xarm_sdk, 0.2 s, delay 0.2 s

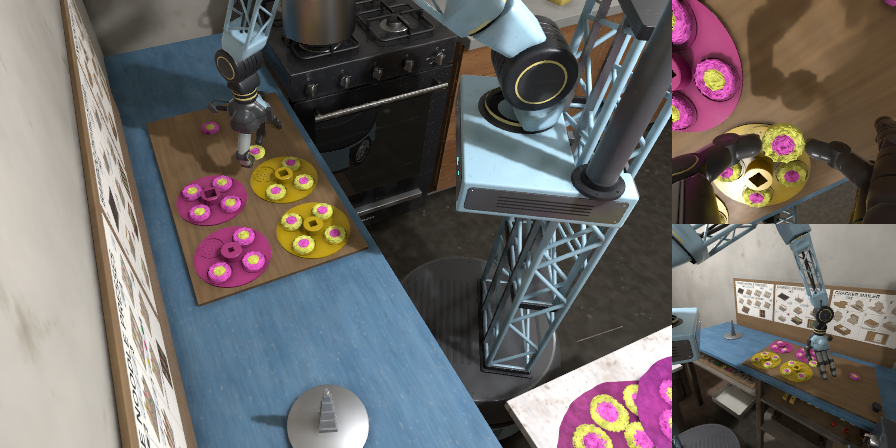R 672 -87 60, 0 -3 -100, -6 -100 3, 48, tips 0 -38 160, 30 113 166, 0 34 160, -30 116 165. Base. Camera 294 915 947, 11 -66 -75, -99 -15 -1
arm.set_servo_cartesian([672.3, -86.5, 60.2, 178.4, -0.1, -3.7])
arm.set_gripper_position(268)
arm.move_thumb(0.0, -37.5, 159.8)
arm.move_index(30.3, 113.3, 166.0)
arm.move_middle(0.0, 33.8, 160.0)
arm.move_ring(-30.3, 115.5, 164.9)
base.move(0.0, 0.0, 0.0)

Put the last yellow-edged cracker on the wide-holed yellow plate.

arm.set_servo_cartesian([643.4, -54.6, 52.4, 177.7, -0.1, -3.7])
arm.set_gripper_position(249)
arm.move_thumb(0.0, -35.9, 159.2)
arm.move_index(30.3, 112.7, 165.8)
arm.move_middle(0.0, 31.8, 159.1)
arm.move_ring(-30.3, 118.0, 162.7)
